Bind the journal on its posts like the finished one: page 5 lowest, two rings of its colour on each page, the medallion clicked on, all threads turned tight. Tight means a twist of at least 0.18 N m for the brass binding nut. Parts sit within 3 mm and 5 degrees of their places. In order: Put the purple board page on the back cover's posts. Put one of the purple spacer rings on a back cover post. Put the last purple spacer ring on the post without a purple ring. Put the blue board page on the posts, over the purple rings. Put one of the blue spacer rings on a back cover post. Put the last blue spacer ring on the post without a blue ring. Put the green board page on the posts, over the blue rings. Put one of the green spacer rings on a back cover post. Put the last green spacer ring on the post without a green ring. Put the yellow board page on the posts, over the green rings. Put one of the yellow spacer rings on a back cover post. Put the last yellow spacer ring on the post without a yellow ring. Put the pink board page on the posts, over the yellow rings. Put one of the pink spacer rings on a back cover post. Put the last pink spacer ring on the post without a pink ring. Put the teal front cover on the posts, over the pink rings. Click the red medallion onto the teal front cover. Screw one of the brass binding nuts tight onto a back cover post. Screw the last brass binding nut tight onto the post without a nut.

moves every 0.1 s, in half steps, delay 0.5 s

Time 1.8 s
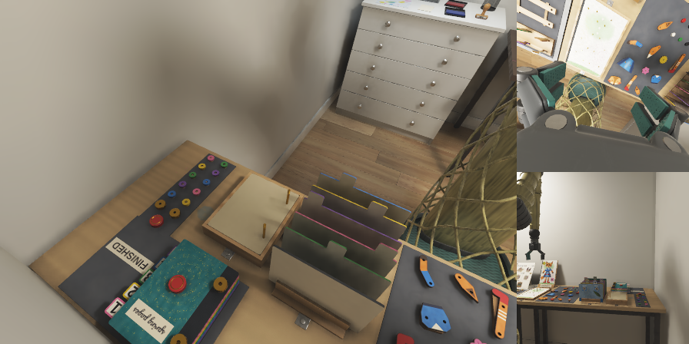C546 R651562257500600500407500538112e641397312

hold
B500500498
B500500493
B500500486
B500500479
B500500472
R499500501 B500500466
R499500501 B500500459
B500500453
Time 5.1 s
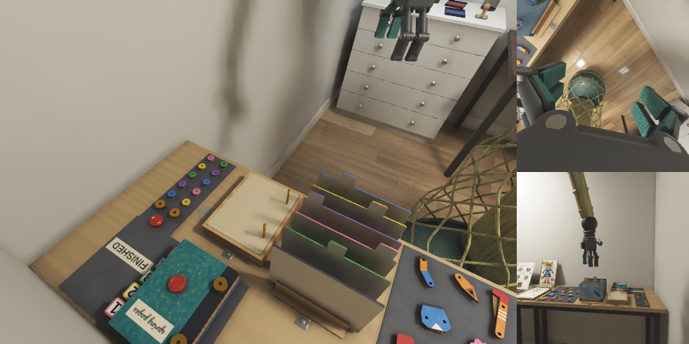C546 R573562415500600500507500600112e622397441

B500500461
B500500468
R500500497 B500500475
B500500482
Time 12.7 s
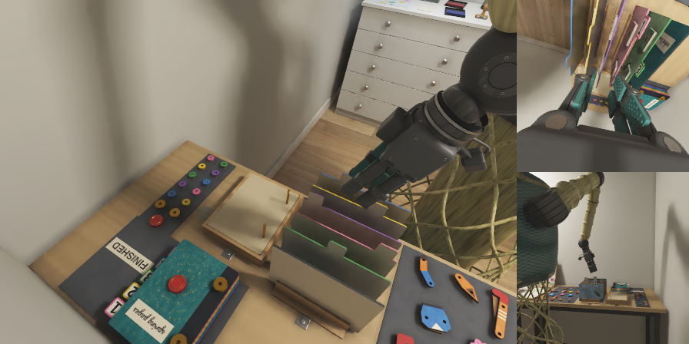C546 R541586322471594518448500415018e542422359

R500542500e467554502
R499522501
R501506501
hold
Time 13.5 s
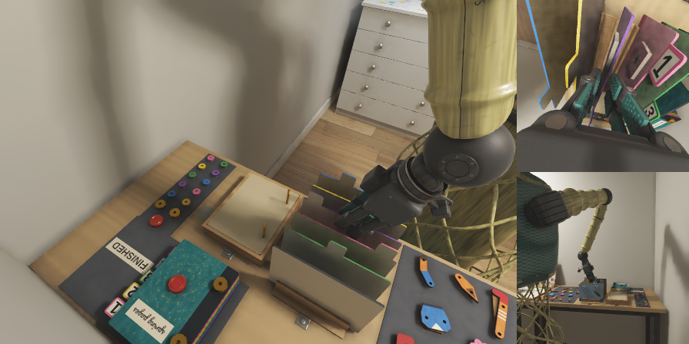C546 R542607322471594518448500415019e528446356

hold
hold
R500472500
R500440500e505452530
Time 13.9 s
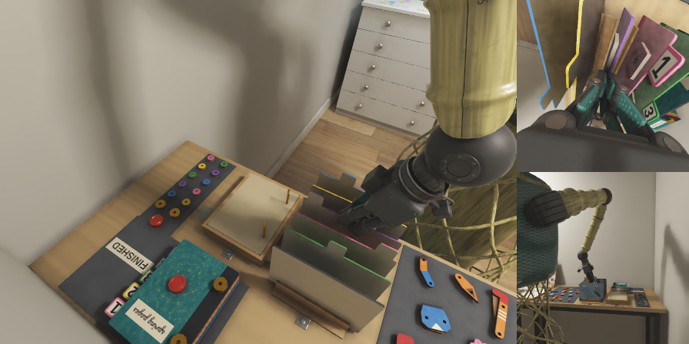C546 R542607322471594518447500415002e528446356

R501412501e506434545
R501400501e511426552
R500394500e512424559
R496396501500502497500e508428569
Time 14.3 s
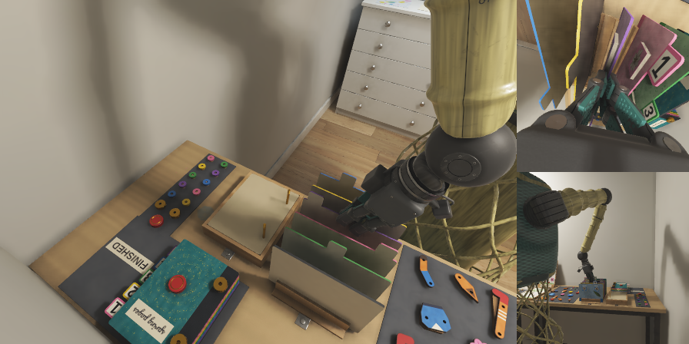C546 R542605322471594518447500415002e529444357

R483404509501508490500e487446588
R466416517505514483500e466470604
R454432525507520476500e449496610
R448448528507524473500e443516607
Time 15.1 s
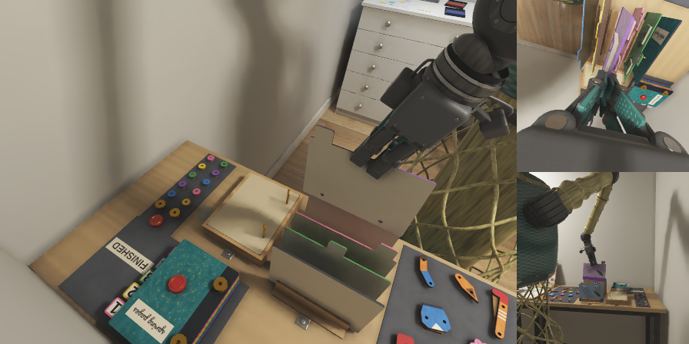C546 R537566325483596522441508420002e525420389

R452512526507524473500
R454516527508524472500
R455518526508524472500e461566543
R456518525507524473500e465566539
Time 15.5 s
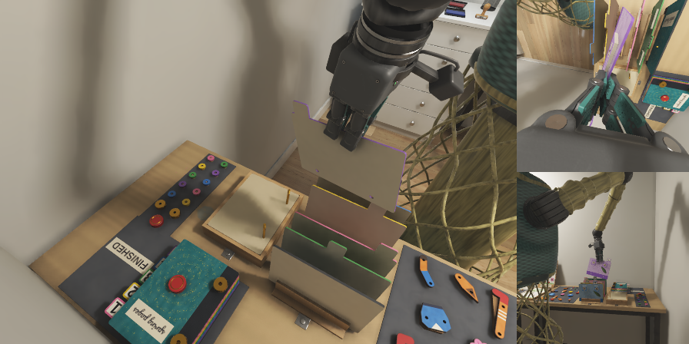C546 R526561331508596528431526433002e514428407

R458522523507524473500e471562533
R458524523507524473500e473564527
R459526522507524473500e473568524
R461528520507522473500
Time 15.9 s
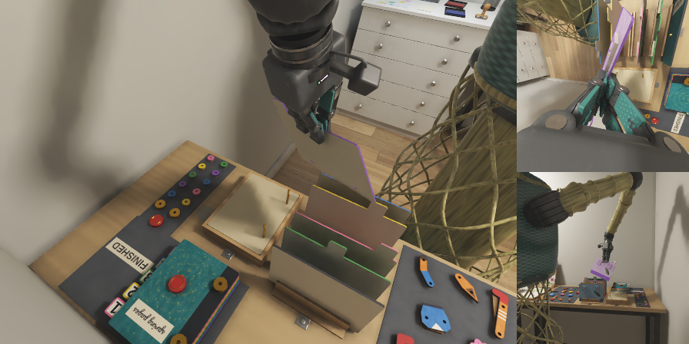C546 R515564337533590529427544448002e505441417

R462530522507522473500
R463530520508524474500
R465530519507524473500
R466530517507524473500
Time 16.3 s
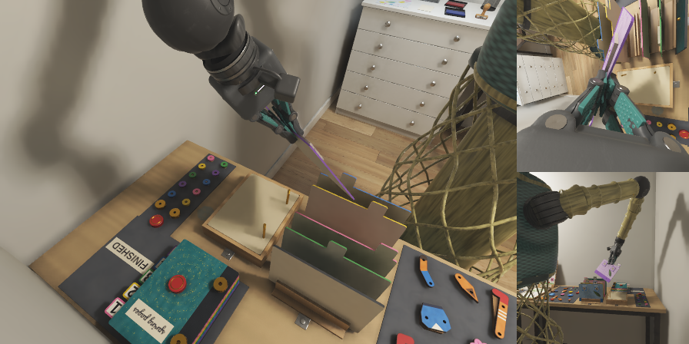C546 R506569342556579525430561463002e499455423

R468534519507524473500
R469536517507524473500
R470538516507524473500
R472540514507524473500
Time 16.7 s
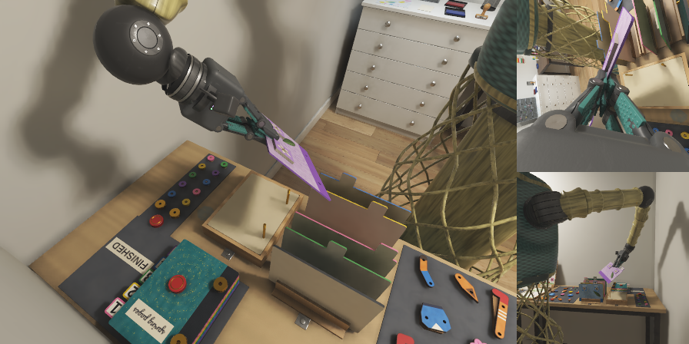C546 R498575347574564517439576478002e495469427

R475546512507524473500
R478552512507524473500
R482560510507522473500
R485564507507522473500
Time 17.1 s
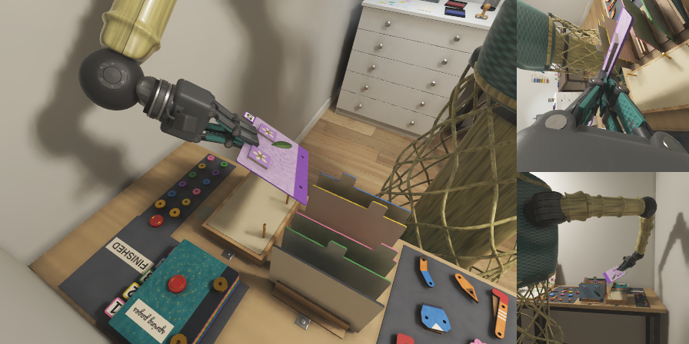C546 R490583351588547506453588492002e493484428

R490554504505520477500
R493540504504514484500
R499520501503508491500
R501506499
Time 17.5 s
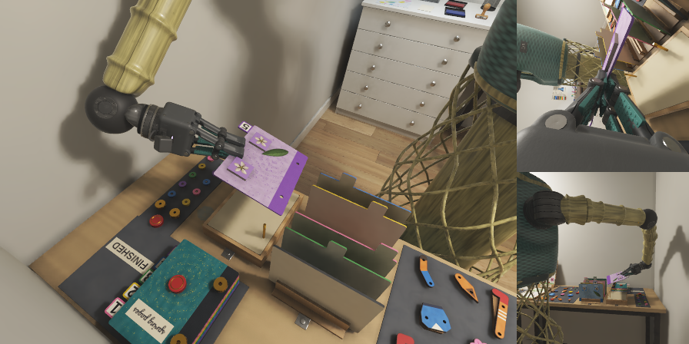C546 R485594354596528491472596504002e493502428

hold
hold
hold
hold
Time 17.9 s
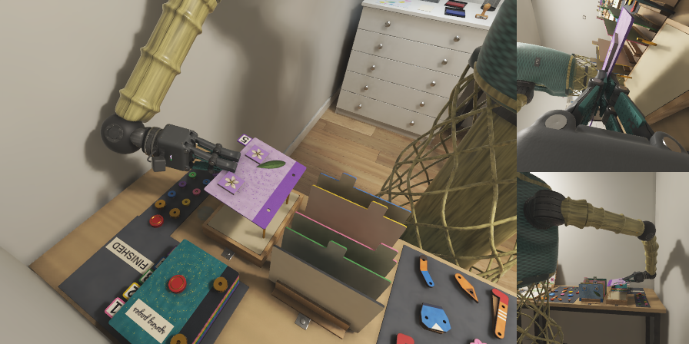C546 R483603355597516481486599509002e494515427

hold
R499520501
R496542501
R494548503
R496542501
R500532503500500500500
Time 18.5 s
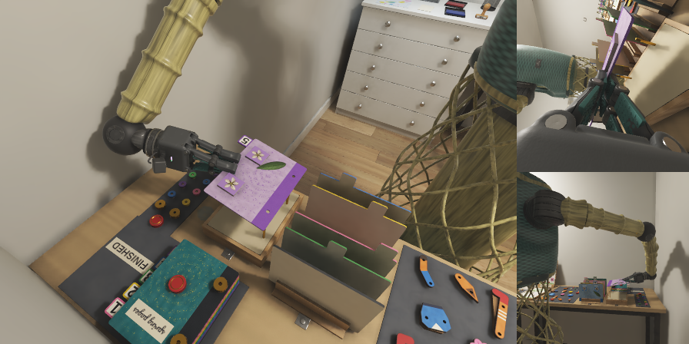C546 R483603354597516481486599509002e494515427

R503524500
R501518499
R501516499
R501510499
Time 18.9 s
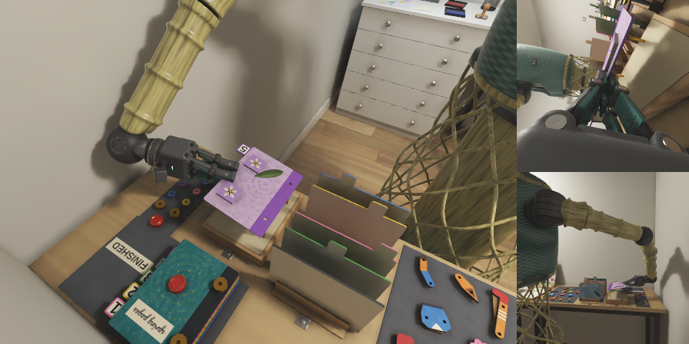C546 R482612355597516481486599509002e496523423

hold
hold
hold
R500512500
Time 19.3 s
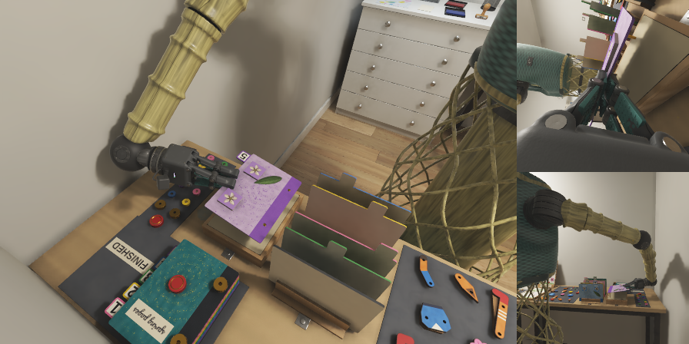C546 R482617355597516481486599509002e497527421

R500526500
R503534500
R501532499
R501530499
R501526499
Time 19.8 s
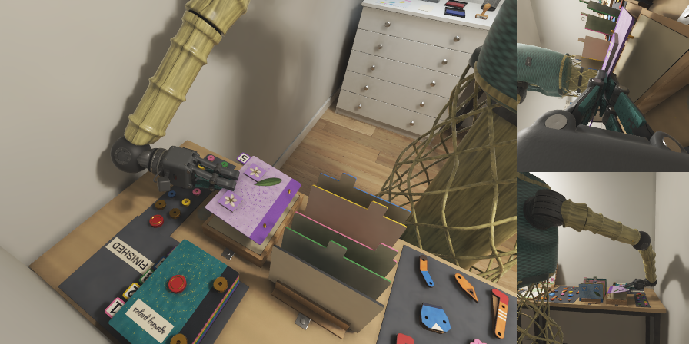C546 R482618355597516481486599509002e497529420

R501514499
hold
hold
hold
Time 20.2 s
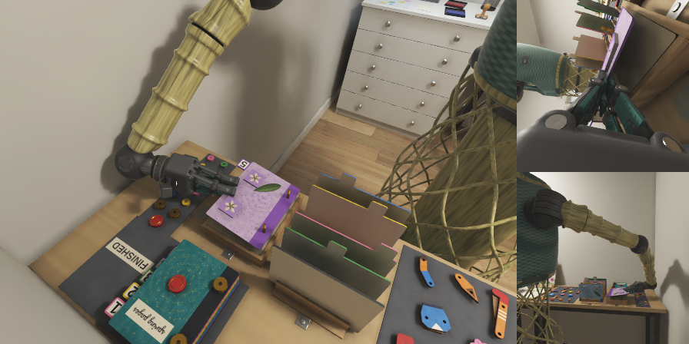C546 R482625355597516481486599509002e500536417

hold
R494494503506498508510e493480513
R489488506510498518500
R485488510514500525500
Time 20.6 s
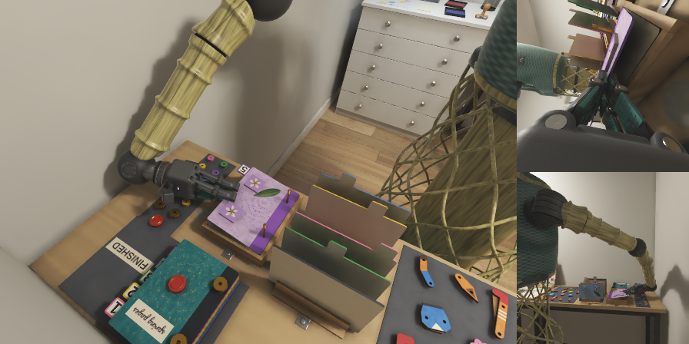C546 R482628355597516481486599509002e500538416

R482492513517500531500
R479490513520500534500
R480486512520500534500
R482480510520500534500
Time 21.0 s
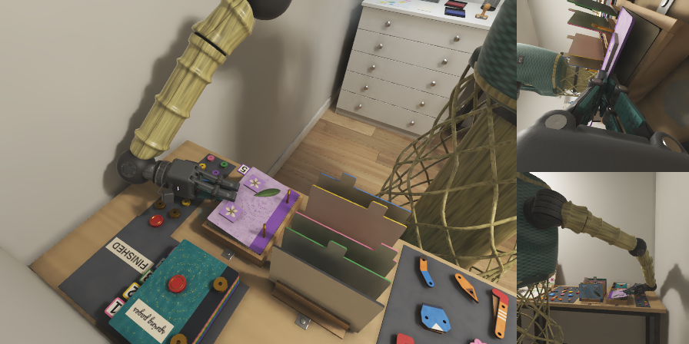C546 R481627355596520482482598512014e499533418

R485474510520500534518
R487472510519502535500
R489478514516502535500
R492490523512504537500
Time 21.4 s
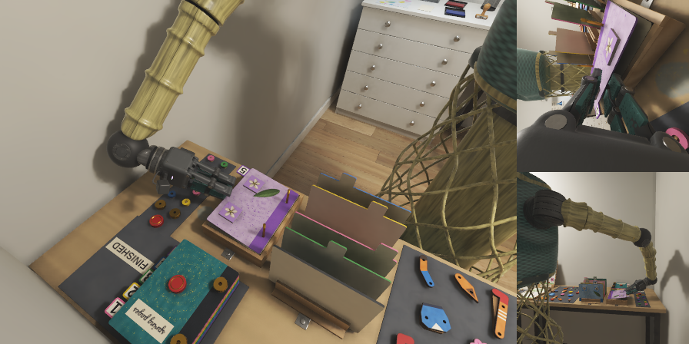C546 R477625358589543486461589524016e494516422

R493502530509504537500
R495508534506506537500
R493508533505506538500
R493508533505506538500
